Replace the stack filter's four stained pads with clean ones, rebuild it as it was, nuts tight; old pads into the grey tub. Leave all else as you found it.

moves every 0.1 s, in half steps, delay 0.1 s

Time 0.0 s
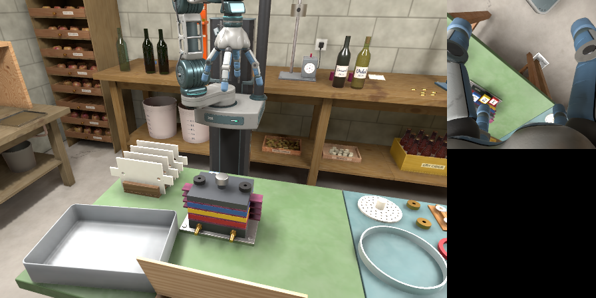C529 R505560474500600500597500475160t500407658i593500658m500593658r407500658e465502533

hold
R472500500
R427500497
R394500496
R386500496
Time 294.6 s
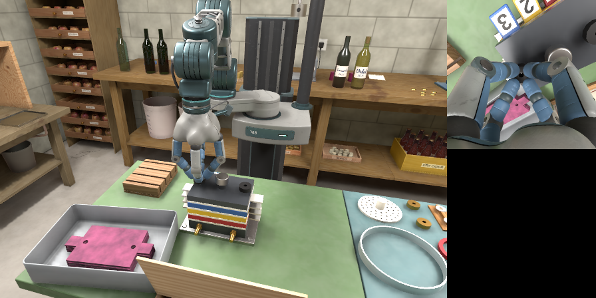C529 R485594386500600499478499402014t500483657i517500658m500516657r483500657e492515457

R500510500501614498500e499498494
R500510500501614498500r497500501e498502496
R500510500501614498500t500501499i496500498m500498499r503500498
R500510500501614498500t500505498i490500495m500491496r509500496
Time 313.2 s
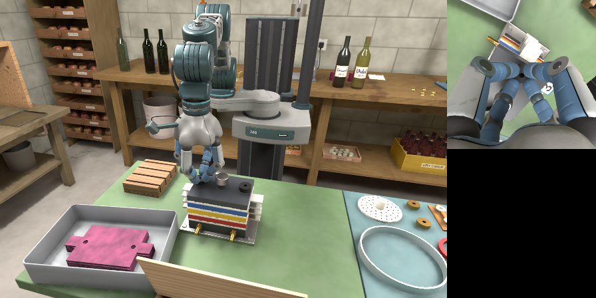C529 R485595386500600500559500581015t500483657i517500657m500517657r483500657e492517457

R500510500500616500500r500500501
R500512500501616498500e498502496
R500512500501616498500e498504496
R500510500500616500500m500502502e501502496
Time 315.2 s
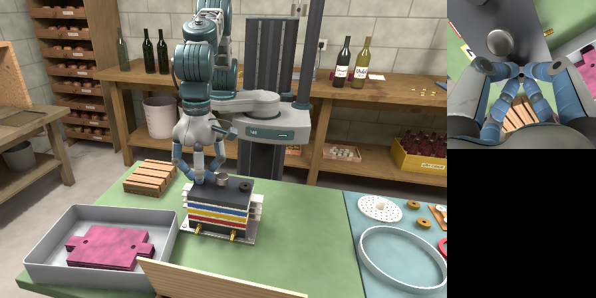C529 R485595386500600500400500509014t500483658i517500657m500516657r482500657e492514456

R500512500500616500500m500505502e501500498
R500510500501616498500e498500499
R500510500501616498500
R499510502501616498500
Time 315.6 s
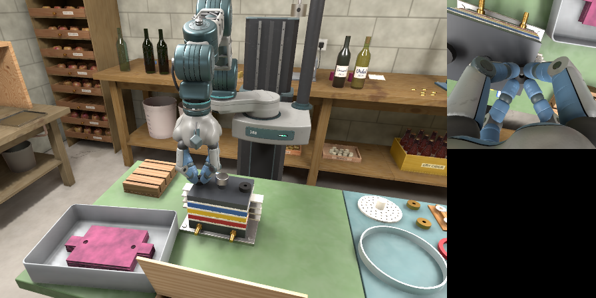C529 R485596386500600500440500580016t500483657i517500657m500518658r483500657e493513456

R500512500500608500500t500499500r501500501
R500512500500570500500
Rm500501501
hold
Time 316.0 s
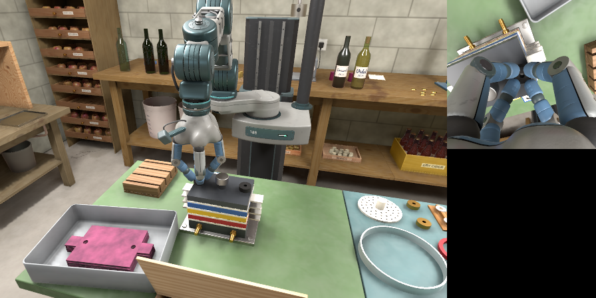C529 R485596386500600499487501599018t500483657i518500658m500520659r485500657e493512456

Rr498500502
R499508502t500493500i507500501m500506500r491500502
R499492502t500486499i513500500m500512499r484500501
R500474500502500501500t500489500i515500500m500513499r481500501
R500474500500482500500t500495500i507500499m500506499r489500500
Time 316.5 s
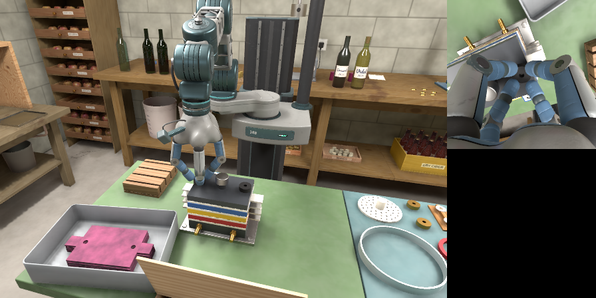C529 R485594386500600500487500599034t500473657i526500658m500527658r475500658e493512456

R500488500500460500500i501500500m500500499r498500500
R500498500500452500500i498500500m500497500r503500500e497508500
R500500500500450500500i498500500
R500500500500450500500
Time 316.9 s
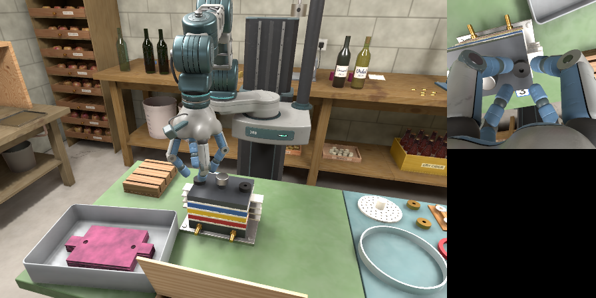C529 R485592386500600500460500591039t500471657i529500658m500529657r470500658e493512457

R500502500500450500500
R500502500500450500500
R500502500500454500500
R500516500500470500500
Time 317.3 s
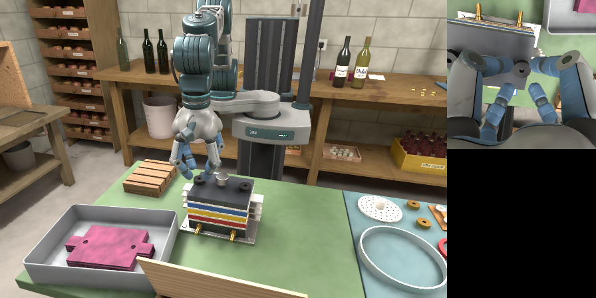C529 R485592386500600500432500573038t500471657i529500658m500528658r471500658e493512457

R500530500
R500532500
R500524500
R500512500
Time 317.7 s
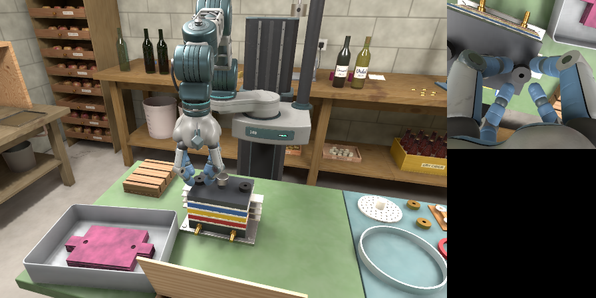C529 R485597386500600500423500564038t500471657i529500658m500528658r471500658e492514456

hold
hold
Rt500504501i495500500m500494500r506500500
hold
Rt500505500i495500500m500494500r506500500
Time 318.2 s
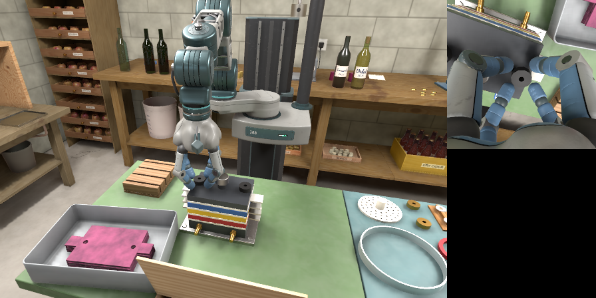C529 R485598386500600500423500564034t500473658i527500658m500526658r474500658e492514456

Rt500506500i495500500m500495500r505500500
Rt500504498i495500498m500495498r505500498
Rt500510494i484500492m500483491r517500491
Rt500514492i479500488m500477487r523500487
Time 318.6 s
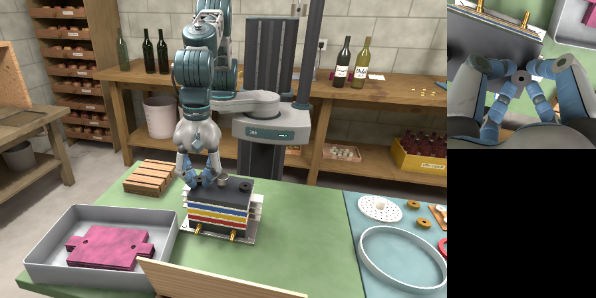C529 R485598386500600500423500564025t500478657i522500657m500522658r478500658e492514456

Rt500512494i481500490m500479489r521500489
Rt500517491i473500484m500472483r528500483
Rt500522487i466500477m500465476r535500476
R500498500500504500500t500525485i463500474m500461472r539500472
R500498500500524500500i463500473m500461471r539500471
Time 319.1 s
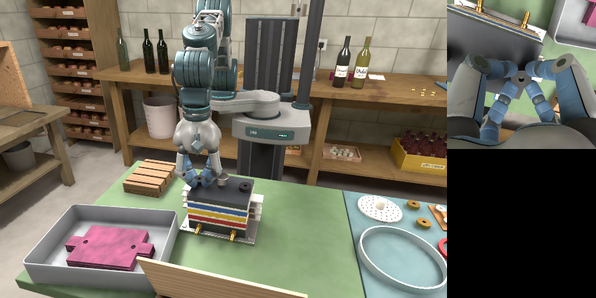C529 R485598386500600500423500564022t500480656i520500656m500520657r480500657e492514456

R500498500500546500500t500525485i462500473
R500498500500558500500t500523487i465500476m500464474r536500474
R500498500500560500500t500525485i462500473m500461471r539500471e499504502
R500498500500560500500i462500472
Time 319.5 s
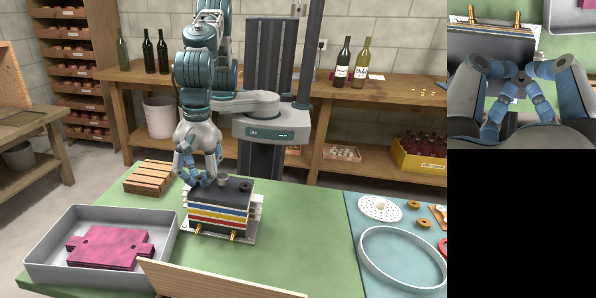C529 R485598386500600500449500586021t500480656i520500656m500520657r480500656e492514455

R500498500500556500500
R500498500500536500500
hold
hold
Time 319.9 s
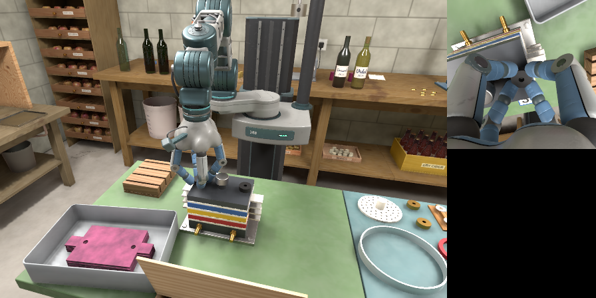C529 R485599386500600501478500598021t500480655i520500656m500520657r480500656e492514455

hold
Rt500513494i479500489m500478488r522500488
Rt500499500i499500500m500499500r499500500
Rt500498500i502500500m500502500r498500500
Rt500496500i504500500m500504500r496500500
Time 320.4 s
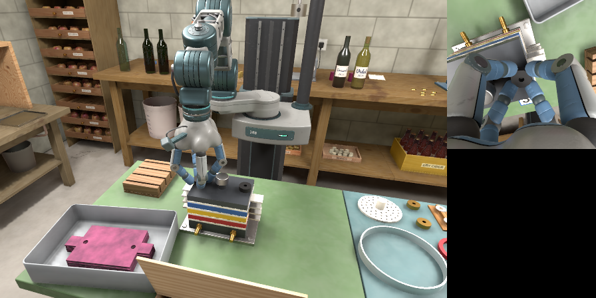C529 R485598386500600500478500598024t500478656i521500657m500521657r478500657e492514455

hold
hold
Ri502500500m500503500r497500500
Rt500498501i503500500m500503500r497500500
R500500500500480500500t500497501m500503500
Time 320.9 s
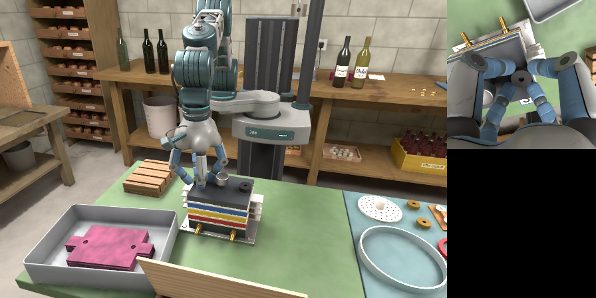C529 R485598386500600500479500598031t500475656i525500657m500525657r474500657e492514455

R500500500500446500500i502500501
R500500500500420500500r499500501
R500500500500412500500t500499501i501500501
R500500500500430500500
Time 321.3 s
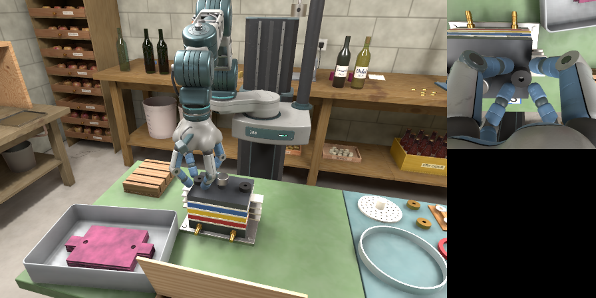C529 R485598386500600500440500580036t500472657i528500657m500528657r472500657e493513455

R500500500500466500500
hold
hold
Rt500506500i495500500m500496501r506500500
hold
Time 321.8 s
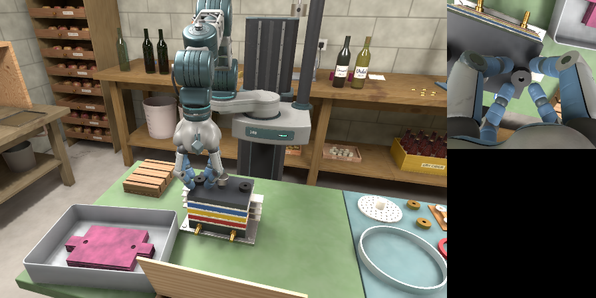C529 R485598386500600500423500564037t500472658i528500658m500528657r472500658e493513455

Rt500506500i495500500m500495500r506500500
Rt500502500r502500500
Rt500507496i489500495m500489495r511500495
Rt500513494i482500491m500481491r520500490
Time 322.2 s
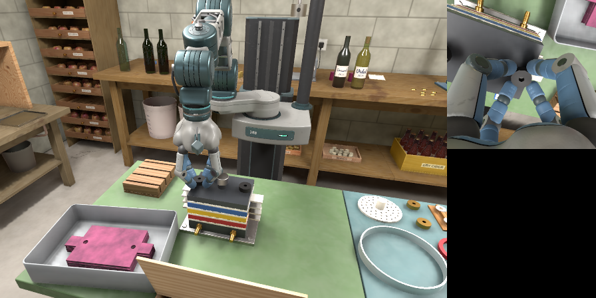C529 R485598386500600500423500564027t500477658i523500658m500523658r477500658e493513455

Rt500510495i485500493m500485493r517500492
R500498500t500512494i482500491m500482491r519500490
R500498500500504500500t500514493i479500489m500479489r523500488
R500498500500524500500t500516491i476500486m500476486r526500485e499504502
R500498500500546500500t500519490i472500483m500472483r529500482
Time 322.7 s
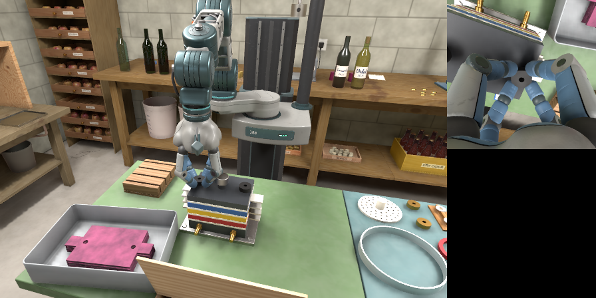C529 R485599386500600501425500566022t500479657i521500657m500521657r479500657e493514455

R500498500498558499500t500521488i469500480m500469480r532500479
R500498500500562500500i468500479m500468479r533500478
R500496500500562500500t500522488r534500478
R500496500499558502500m500467478r534500477
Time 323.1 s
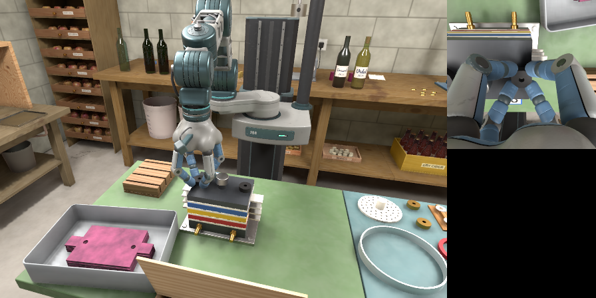C529 R485599386500600501458500591022t500480656i521500656m500521656r480500657e493513455

R500496500499538502500i467500478
hold
R500500500500496500500
hold
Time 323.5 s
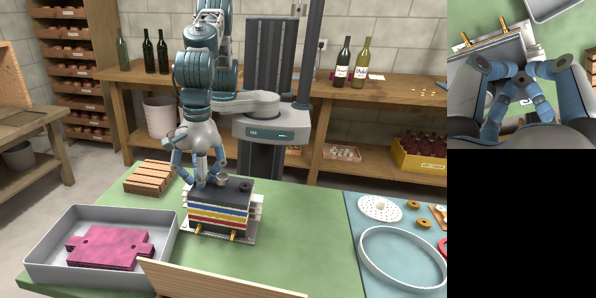C529 R485599386500600500477500597022t500480656i521500656m500521656r480500657e493513455

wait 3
Rt500516492i476500486m500476486r525500485
Rt500505498i493500497m500493497r508500497
Rt500499500i501500500m500501500r499500500
Rt500497500i503500500m500503500r497500500
Rt500496500i504500500m500504500r496500500
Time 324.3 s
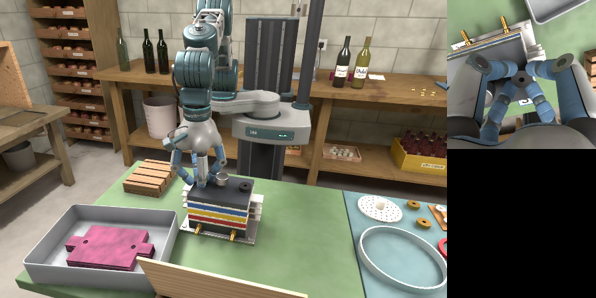C529 R485598386500600500475500597025t500478657i522500657m500522657r478500657e493513455

hold
hold
Rr498500500
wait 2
R500478500
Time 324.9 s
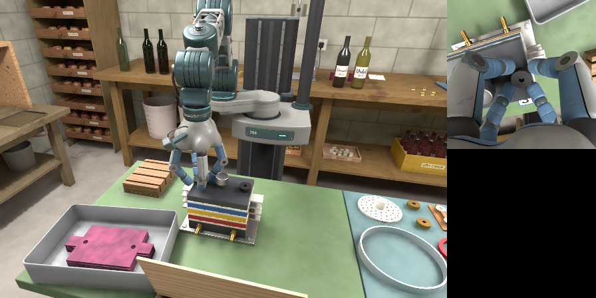C529 R485599386500600500475500597032t500475657i526500657m500526657r474500657e493513455

R500452503
R504428514t500499500i501500500m500501500r498500500
R507416529t500498500i502500500m500502500
R512414551
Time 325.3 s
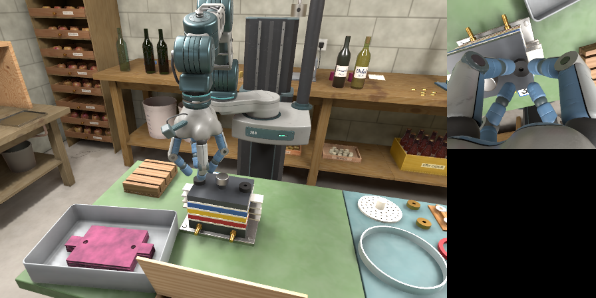C529 R486587388500600500475500597033t500474657i526500657m500526657r473500657e494508461

R518422569t500498501i502500501m500502501
R516436565
R513454550
R507476526
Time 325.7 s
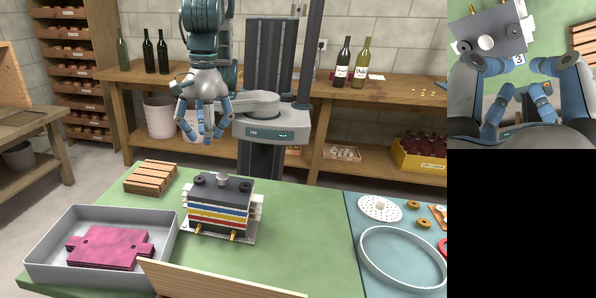C529 R489572401499600499475501597038t500472658i528500658m500528658r472500657e495501474

R502492510
hold
hold
hold
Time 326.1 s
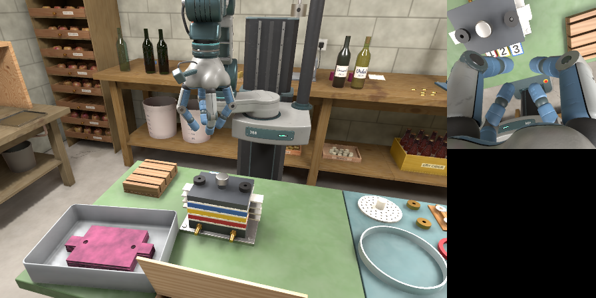C529 R489570403500600500475500597038t500472658i529500658m500529658r472500657e495501475

hold
hold
hold
hold
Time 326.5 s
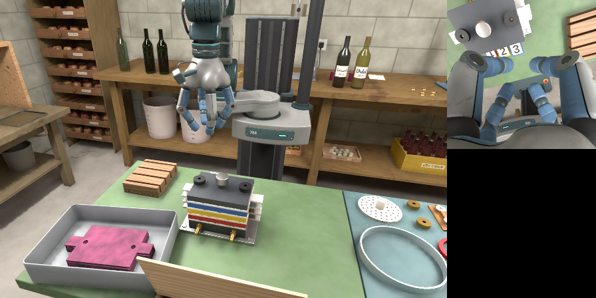C529 R489570403500600500475500597038t500472658i529500658m500529658r472500657e495501475

hold
hold
hold
hold
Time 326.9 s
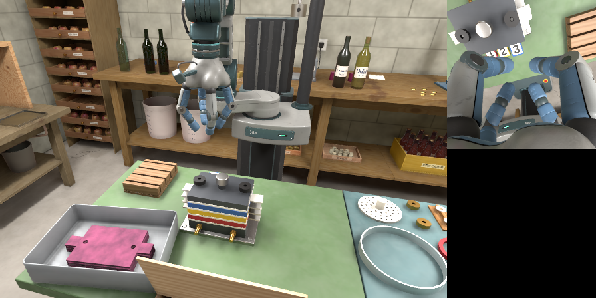C529 R489570403500600500475500597038t500472658i529500658m500529658r472500657e495501475

done
